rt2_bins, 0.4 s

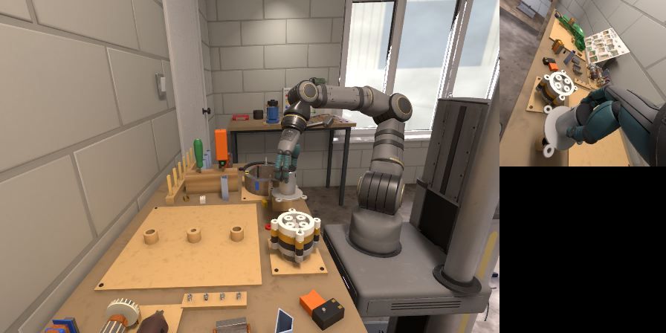R 318 28 152, 0 0 -100, 57 82 0, 34, tips 13 15 104, 19 62 105, 4 62 105. Base. Camera 418 614 383, -1 -94 -33, -100 2 -3

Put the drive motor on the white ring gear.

0 128 171 145 127 128 186 195 128 128 128 128 128 128 128 128 128 128 128 128
